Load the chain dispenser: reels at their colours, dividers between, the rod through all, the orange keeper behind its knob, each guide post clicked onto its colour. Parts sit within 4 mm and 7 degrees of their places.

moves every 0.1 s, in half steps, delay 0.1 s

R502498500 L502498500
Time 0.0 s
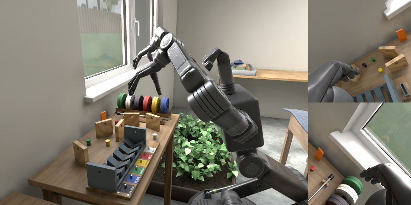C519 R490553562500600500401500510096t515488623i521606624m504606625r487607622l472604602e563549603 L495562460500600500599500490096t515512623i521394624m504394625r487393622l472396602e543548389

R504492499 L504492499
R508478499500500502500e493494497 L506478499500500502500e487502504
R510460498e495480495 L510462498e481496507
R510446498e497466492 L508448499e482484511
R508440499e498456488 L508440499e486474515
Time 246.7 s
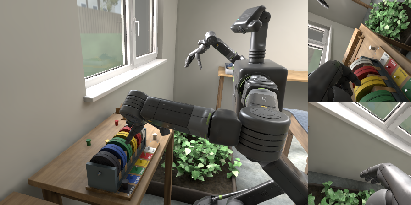C519 R574558610500600500425500567096t515488623i521606624m504606625r487607622l472604602e657552605 L484591422459587527460510409032t515485624i515422625m506456574r490460566l479461560e557551350

L503500622499506506500e445486533
L503502620499506506500e442490536
L501500619499506506500e437488546
L502500617499506506500e437488550
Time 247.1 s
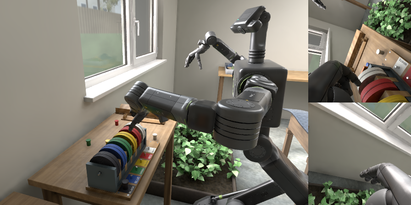C519 R574558610500600500425500567096t515488623i521606624m504606625r487607622l472604602e657553605 L485591442457586528457507410031t515485624i515422625m506456574r490460566l479461560e549549355

L504500618499508506500e433484559
L506502618499508506500
L504500618499506506500
L504500618499506506500
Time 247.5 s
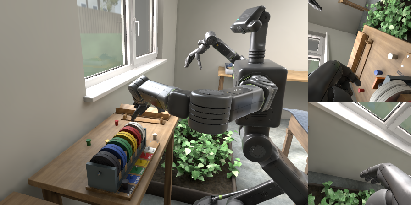C519 R574558610500600500425500567096t515488623i521606624m504606625r487607622l472604602e657553605 L485591465456585528452504412031t515485624i515422625m506456574r490460566l479461560e536546366

L502502617499506506500e442480583
L504508616499506506500e445480591
L503520609499506506500e451490592
L503548595499506504500e458510587
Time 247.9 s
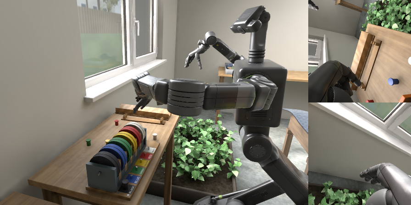C519 R574558610500600500425500567096t515488623i521606624m504606625r487607622l472604602e657552605 L486593491453584529448501414031t515485624i515422625m506456574r490460566l479461560e522542386

L502576575499504504500e468522572
L502594545500502502500e479536548
L501598518e488546527
L502586502e494546511
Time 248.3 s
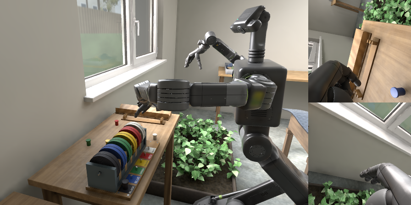C519 R574559610500600500425500567096t515488623i521606624m504606625r487607622l472604602e657552605 L486609502453583529447500415031t515485624i515422625m506456574r490460566l479461560e517548398

L500562498e497534508
L501532496e500516502
hold
L500498498
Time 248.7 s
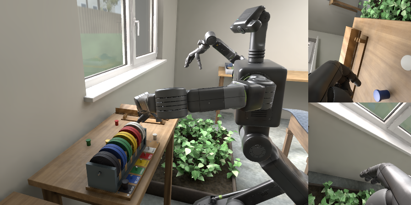C519 R574558610500600500425500566096t515488623i521606624m504606625r487607622l472604602e657552605 L486618502453583530447500415031t515485624i515422625m506456574r490460566l479461560e516552399

hold
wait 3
L501498494
hold
hold
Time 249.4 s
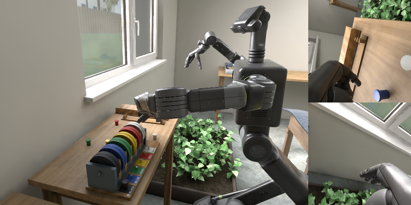C519 R574558610500600500425500567096t515488623i521606624m504606625r487607622l472604602e657552605 L486618502453583530447500415031t515485624i515422625m506456574r490460566l479461560e516552398

hold
L500518500t500497500i500503500
L498536500t500495500i500505500
L498544500i500505500
L498538500t500496500i500505500
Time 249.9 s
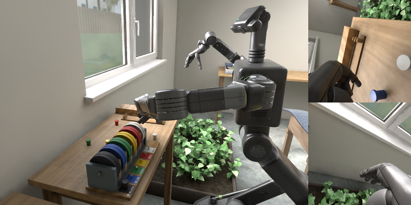C519 R574558610500600500425500567096t515488623i521606624m504606625r487607622l472604602e657552605 L486621502453583530447500415028t515482624i515424625m506456574r490460566l479461560e516555399

L500524498t500496500i500505500
Lt500496500i500505500
Lt500496500i500505500
Lt500496500i500505500
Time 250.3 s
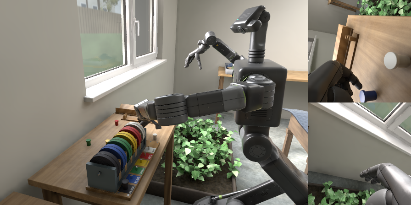C519 R574558610500600500425500567096t515488623i521606624m504606625r487607622l472604602e657552605 L486626502453583530447500415020t515478624i515430626m506456574r490460566l479461560e516558400

Lt500496500i500506500
Lt500495500i500506500
Lt500495500i501506500
Lt500499500i500502500
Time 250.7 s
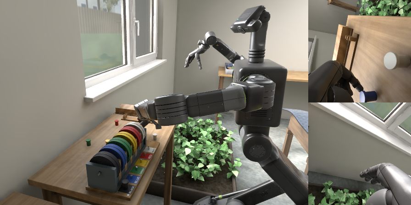C519 R574558610500600500425500567096t515488623i521606624m504606625r487607622l472604602e657552605 L486626502453583530447500415012t515473625i515436626m506456574r490460566l479461560e516558400

Lt500495498i501506498m500500499
Lt501489497i502512496m500500497r500500497l500500498
Lt501485496i502514495l501500497
Lm500500497r500500497
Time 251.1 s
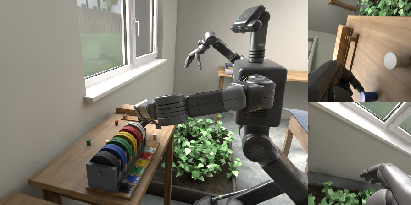C519 R574558610500600500425500567096t515488623i521606624m504606625r487607622l472604602e657552605 L486626502453583530447500415010t515472624i516439625m506456572r490460564l479461558e516558400

Lt501485496i502514496m500500497r500500497l501499497
Lm500500497r500500497
Lm500500497r500500497l500500498
Lt502485496i502514495m500500497r500500497l500500498
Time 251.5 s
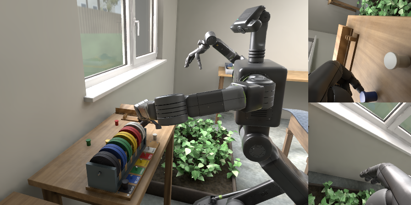C519 R574558610500600500425500567096t515488623i521606624m504606625r487607622l472604602e657552605 L486626502453583530447500415009t515471624i516439626m506456569r490460561l479460555e516558400

hold
Lm500500497r500499498l500499498
hold
Lm500500497
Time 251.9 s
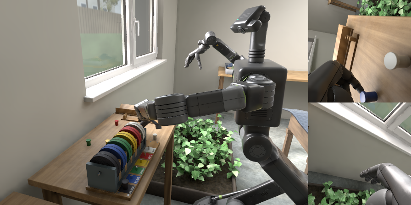C519 R574558610500600500425500567096t515488623i521606624m504606625r487607622l472604602e657552605 L486626502453583530447500415010t515472624i516439625m506456566r491460558l479460553e516558400

L500494500m500499498r499499499l500499499
L500474500
L500448500e499466496
L500418498r500499499l500499499e502450488
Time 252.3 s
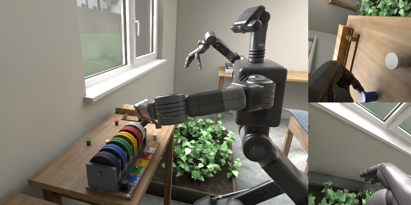C519 R574558610500600500425500567096t515488623i521606624m504606625r487607622l472604602e657552605 L486624502453583530447500415010t515472624i516439625m506455563r490459557l478459551e516556399

L501396496e504442484
L501380496e506442487
L501380492e508442487
L499386476500498500500e516444470
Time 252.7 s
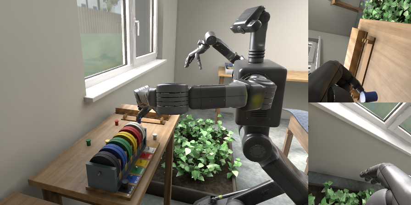C519 R574558610500600500425500567096t515488623i521606624m504606625r487607622l472604602e657553605 L486607502453583530447500415010t515472624i516439625m506455563r490458556l478458551e517547397

L499396451500496500500
L499426421500494500500
L498454397500492500500
L498484383500492500500e551504406
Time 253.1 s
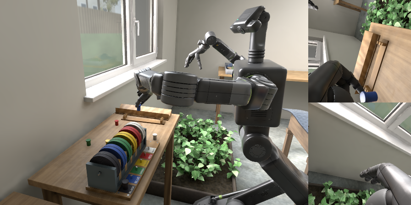C519 R574558610500600500425500567096t515488623i521606624m504606625r487607622l472604602e657552605 L486587494452583529449500414010t515472624i516439625m506455563r490458556l478458551e521539389

L497498378500490500500
L497508378500490500500
L497510378500490498500
L497508380500492498500
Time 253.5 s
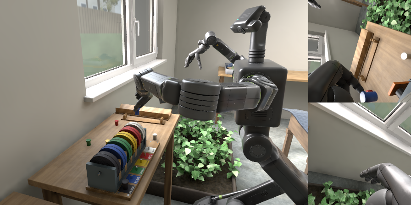C519 R574558610500600500425500566096t515488623i521606624m504606625r487607622l472604602e657552605 L485586471450583526454500411010t515472624i516439625m506455563r490458556l478458551e532541370

L497508380498492500500e568518435
L499508381498490500500e573516440
L498508383500490500500
L496508382500490500500
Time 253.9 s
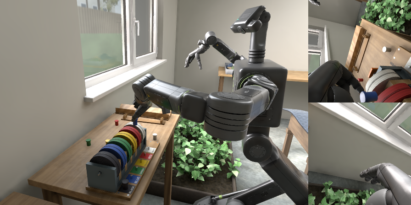C519 R574558610500600500425500567096t515488623i521606624m504606625r487607622l472604602e657552605 L485588448449583523459500409010t515472624i516439625m506455563r490458556l478458551e546546357

L495510378498490500500
L496516382498490500500
L498526387500490498500
L497552403500492498500
